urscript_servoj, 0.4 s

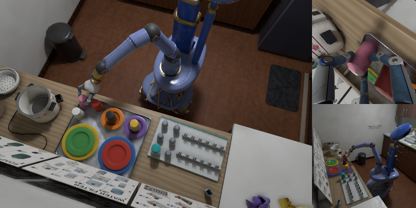R joints 42 20 8 92 8 26 -134, 588 -350 69, 61 -31 -73, 7 94 -34, 45, tips 0 -34 146, 21 12 143, -28 18 146. Torso joints 272. Base. Camera 851 232 1282, -32 -14 -94, -41 91 1
servoj([0.7300, 0.3507, 0.1321, 1.5997, 0.1364, 0.4461, -2.3443])
rq_move(174)
set_thumb([0.000, -0.034, 0.146])
set_index([0.021, 0.012, 0.143])
set_middle([-0.028, 0.018, 0.146])
set_torso([0.272])
set_base([0.000, 0.000, 0.0000])

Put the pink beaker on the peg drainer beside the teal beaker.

servoj([0.7267, 0.3493, 0.1302, 1.5927, 0.1332, 0.4532, -2.3396])
rq_move(192)
set_thumb([0.000, -0.029, 0.145])
set_index([0.027, 0.016, 0.146])
set_middle([-0.024, 0.008, 0.144])
set_base([0.000, 0.000, -0.0001])
